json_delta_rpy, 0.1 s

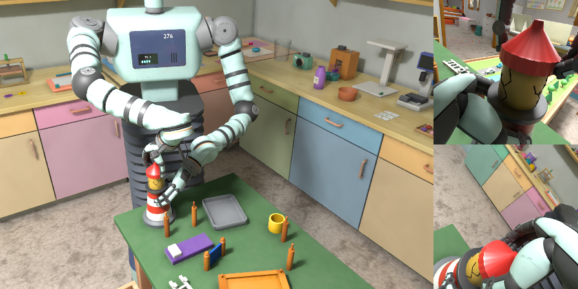R 451 -62 919, -1 0 -100, -85 -53 1, 49, tips 13 8 104, 18 69 105, 3 69 105. L 452 -59 832, -8 -82 -57, -100 10 0, 55, tips 13 -5 105, 18 -71 105, 4 -74 105. Base. Camera 1353 -95 1512, -85 20 -49, 23 97 1

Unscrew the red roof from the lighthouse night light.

{"right": {"position": {"x": 0.3, "y": -0.2, "z": 0.5}, "rotation": {"roll": 0.0, "pitch": -0.4, "yaw": -0.9}, "grip": 0.43, "thumb": {"thumb_x": -1.1, "thumb_y": -16.0, "thumb_z": 5.0}, "index": {"index_x": 1.0, "index_y": 9.8, "index_z": 1.9}, "middle": {"middle_x": -0.9, "middle_y": 4.9, "middle_z": 1.0}}, "left": {"grip": 0.49, "thumb": {"thumb_x": -0.9, "thumb_y": 2.3, "thumb_z": 2.2}, "index": {"index_x": 0.0, "index_y": -1.3, "index_z": 1.0}, "middle": {"middle_x": -0.5, "middle_y": -1.7, "middle_z": 1.0}}}
